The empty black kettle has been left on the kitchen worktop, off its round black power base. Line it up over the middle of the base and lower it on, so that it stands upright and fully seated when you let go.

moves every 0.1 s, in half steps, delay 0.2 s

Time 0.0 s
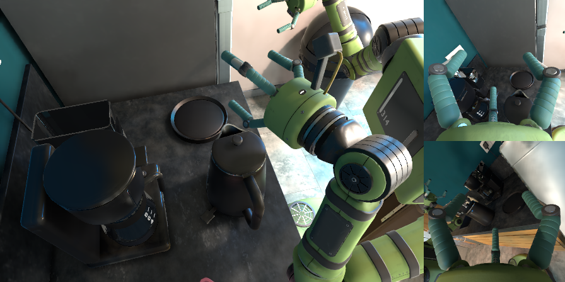C555 R540624449417507445448524582102e621671446 L512579337440507580579491561102e545642271

hold
R500506500 L500506500
R500518500e500518500 L500518500e500518500
R500538500e500536498 L500538500e500538500
R500556500e500552496 L500556500e502556500
R498562500e502556496 L498562500e504560498
R498560500e502556496 L500560500e504560498
R500554500e500554500 L500554500e500554500
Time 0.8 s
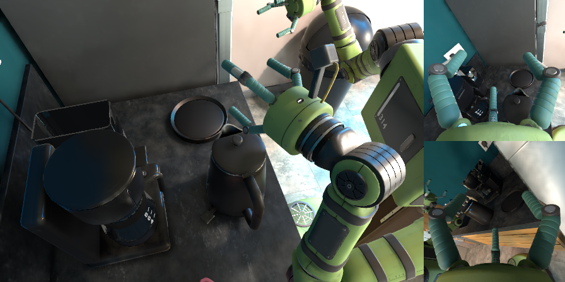C555 R540629449417507445448524582102e621676446 L512584337440507579579491561102e545647271

R502548500e498552502 L502548500e498550502
R502538500e498546508 L500538500e494538502
hold
hold
hold
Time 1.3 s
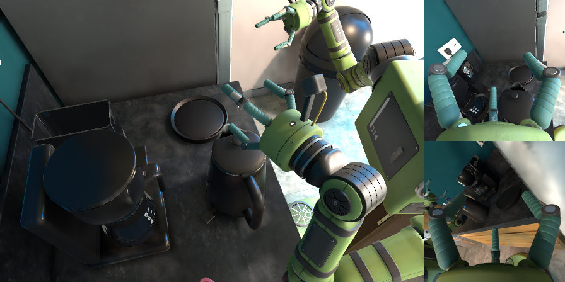C555 R540641449417507445448524582102e621687446 L512596337440507580579491561102e545659271

R500500500
hold
hold
L504510496496490492496
L510516488492478484494
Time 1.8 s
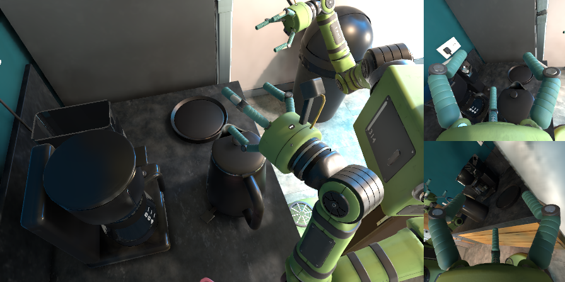C555 R540641449417507445448524582102e621689446 L512597337440507580579491561102e545660271

L516522482488468476500
L516526478486462474500
L516526478484462472500e486426474
L516528480484462472497e491416462
L516528478484462472500e497404454
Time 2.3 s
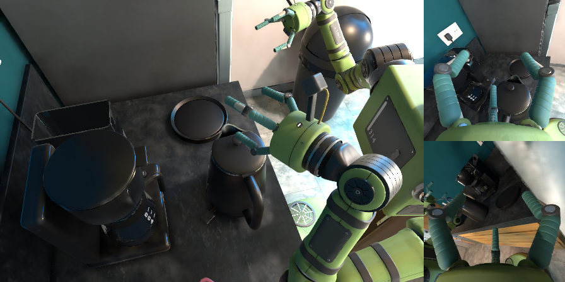C555 R540641449417507445448524582102e621689446 L514600334430518569568486572096e543654269

L518528478486462472500e503398458
Re500498500 L518526478486462472500e507396464
L520526478486464472497e510396474
L518526478486464472500e512400484
L518526478486464472500e516402488
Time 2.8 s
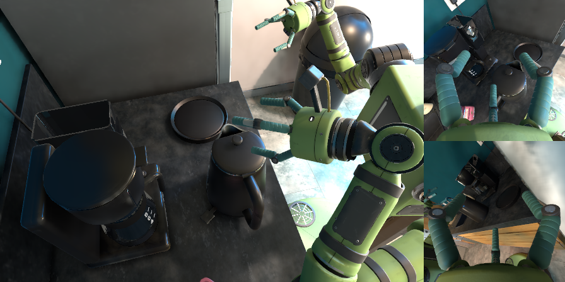C555 R540641449417507445448524582102e621689446 L517606330420539545542483589093e543634261

L520526478486462472500e518402498
L520528478486464472496e522408496
L522528478486466474500e524416498
L524530476488470476495e526430492
L533540469490474478500e528446486
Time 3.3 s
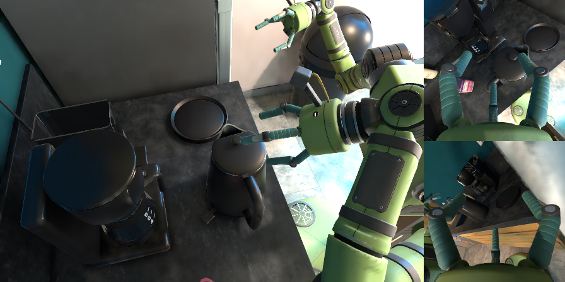C555 R540641449417507445448524582102e621689446 L521611326421559519514487598086e546614259

L543550461490476482494e530458475
L555568449490476480500e541460465
L563584441488472480494e545458461
L551596441490472478500e545466463
L529598446490472478500e535478471
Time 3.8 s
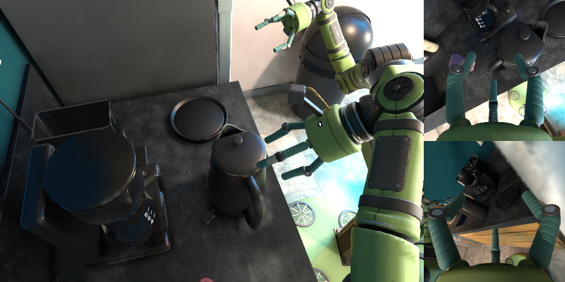C555 R540642449417507445448524582102e621689446 L529620319429571499493494600075e552602256

L503582460492478482500e522488480
L488562474494484486500e514490490
L486536488496492492500e506492496
L492516496498496496497
hold
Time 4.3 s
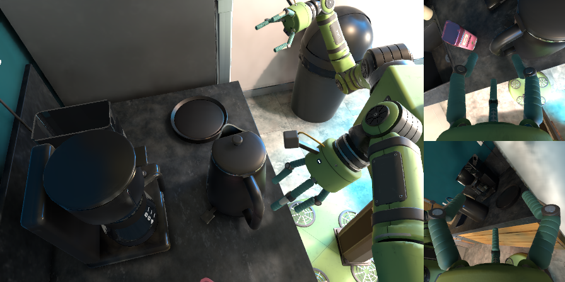C555 R540641449417507445448524582102e621689446 L534638309441579483475502597068e559597250

L500500500
hold
hold
hold
hold
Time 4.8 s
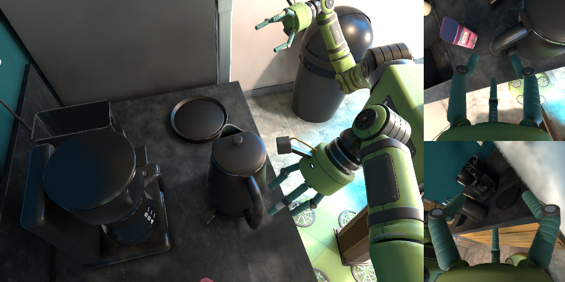C555 R540641449417507445448524582102e621689446 L533640308443580481473504596065e559597250

L492508498e506498496
L484520496e508498492
L470538491e504510484
L462550487e496526484
L456558485e490538482
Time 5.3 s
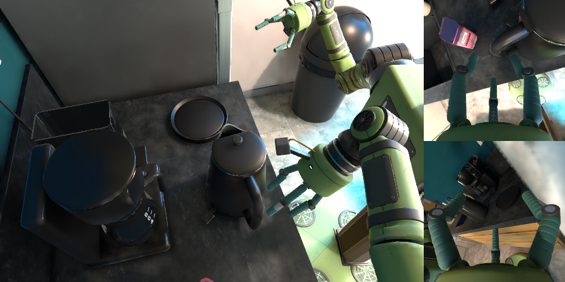C555 R540642449417507445448524582102e621689446 L532641308443580481473504596065e559597249

L458558485e490538482
L462552487
L470544491500502500500
L478532494
L484524496
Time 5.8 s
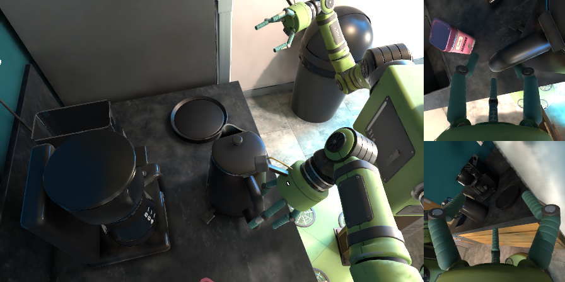C555 R540641449417507445448524582102e621689446 L524652305443580481473504596065e558603247

hold
hold
hold
L500500500
L500500500500500500460
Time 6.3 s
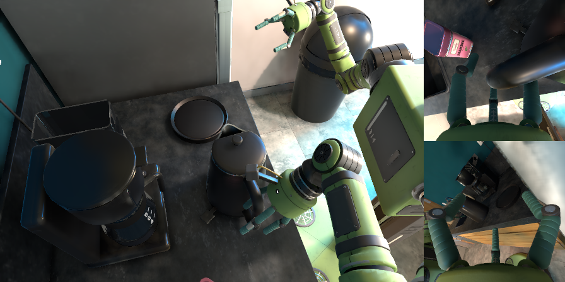C555 R540641449417507445448524582102e621689446 L521657304443580481474504596065e557606246

L500500500500500500460
L500500500500500500460
L500500500500500500460
L500498500502500500490
L500498500502500500490
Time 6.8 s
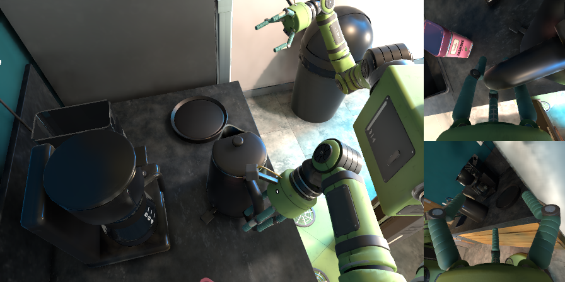C555 R540642449417507445448524582102e621689446 L521657304443580481474504596034e557606246

L500492500504500500490
L500478500
L500458500504500502500
L500434502
L502426504
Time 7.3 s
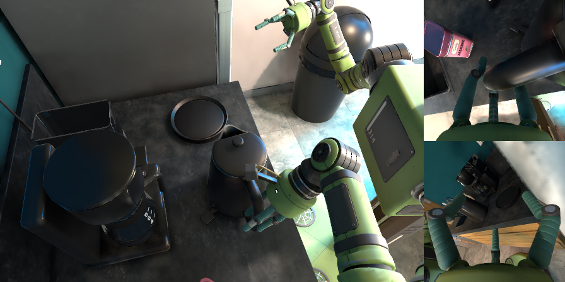C555 R540642449417507445448524582102e621689446 L521657304444581480474506596033e557606246

L504428504
L504446502
hold
hold
hold
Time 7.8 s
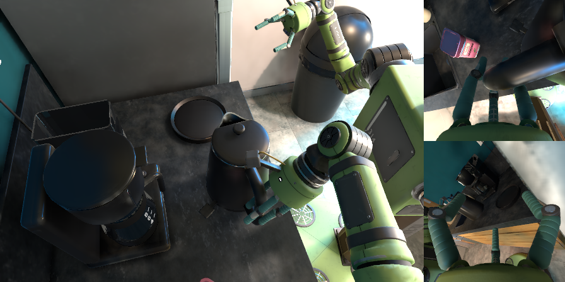C555 R540641449417507445448524582102e621689446 L521645304444580480474506596033e560601246

L502494502
hold
L502494502508500502500
hold
L498494508510500504500
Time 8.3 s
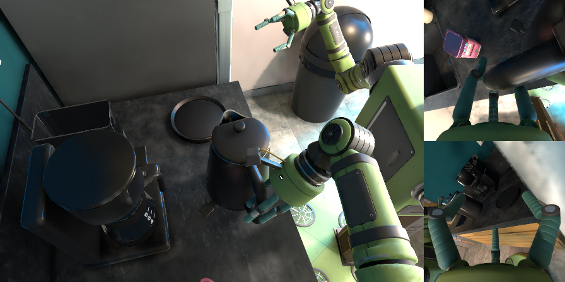C555 R540642449417507445448524582102e621689446 L521644304444580480474506596033e560600246

L494496522
L483496544
L471496568508502502500e465486559
L460494589e457484579
L454494605508504502500e454486595
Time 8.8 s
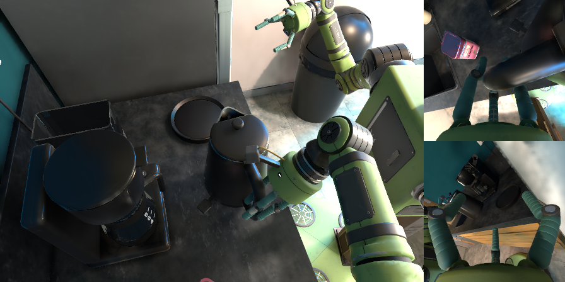C555 R540641449417507445448524582102e621689446 L519644307443580481474504596033e558600248

L450496615508504504500e454492605
L450496617508506504500e460494609
L448494619
L448492617508506504500
L448494617
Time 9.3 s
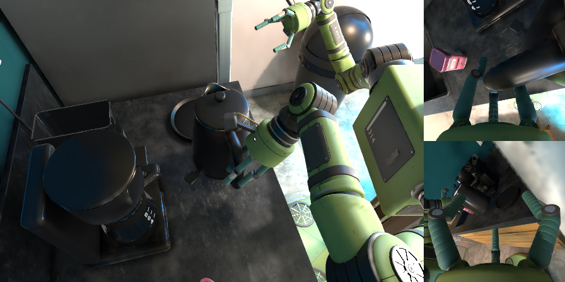C555 R540642449417507445448524582102e621689446 L509644327443580482475504597033e548597268

L450498615508506504500
L452502609
L458506599
L465510583506504504500
L471512568
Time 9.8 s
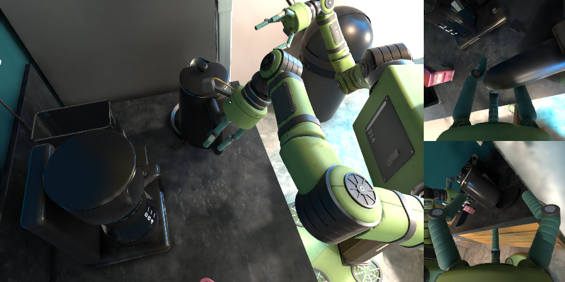C555 R540642449417507445448524582102e621689446 L498644351442580484478504597033e543598292

L477510552
L483508538508502502500
L490504524508502502500
L496500512
hold
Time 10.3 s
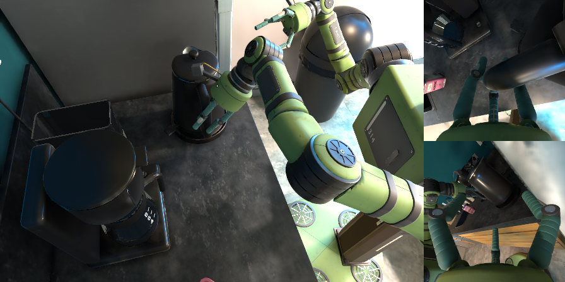C555 R540642449417507445448524582102e621689446 L492648366441579484479504598033e543603307

hold
hold
hold
hold
hold
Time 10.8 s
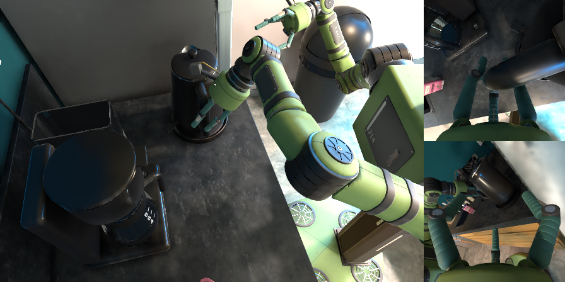C555 R540642449417507445448524582102e621689446 L491648367441579485480503598033e543603308

L502492502
hold
hold
hold
hold
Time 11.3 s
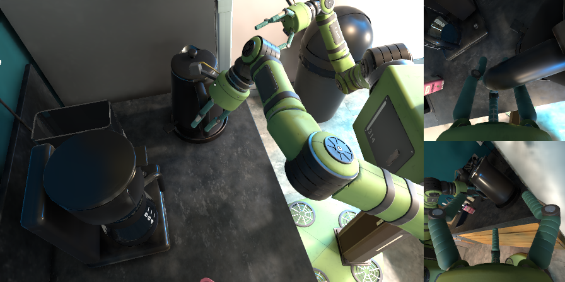C555 R540642449417507445448524582102e621689446 L491648367441579485480503598033e543603308

L502502498506500500500
L502510498504500498500
L500516498
L500518498504500498500
L502516500
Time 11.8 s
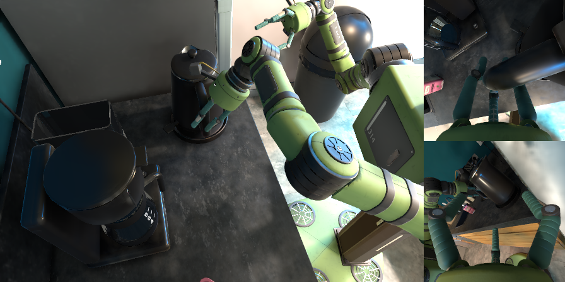C555 R540642449417507445448524582102e621689446 L491649367442580485480504598033e543604308

L502514500
hold
L502500500
hold
hold
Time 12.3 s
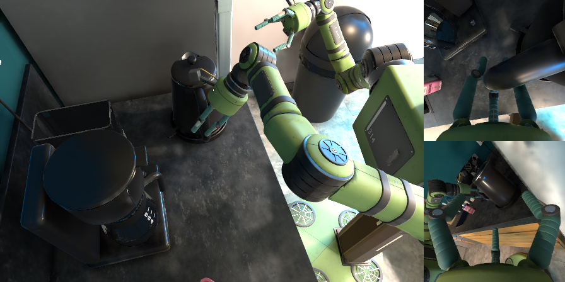C555 R540642449417507445448524582102e621689446 L491653367443580484480505598033e542606308

L500502502498500500533
hold
L502504500
hold
hold
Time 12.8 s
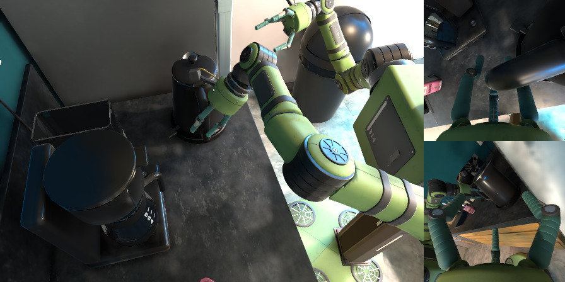C555 R540641449417507445448524582102e621689446 L491653367442580484480506598055e542606309

hold
L504494502
L514482504
L528462508
L544440511
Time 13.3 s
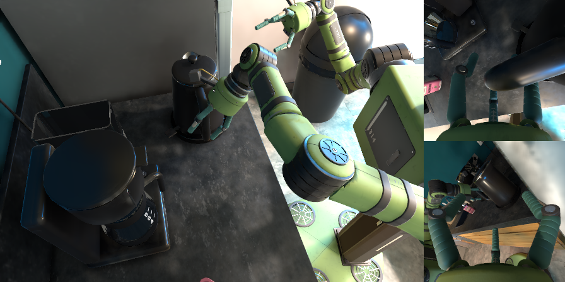C555 R540642449417507445448524582102e621689446 L491654367442580484480505598066e542606309

L556416515
L564398517
L562390517
L556392515
L544406511e544440517
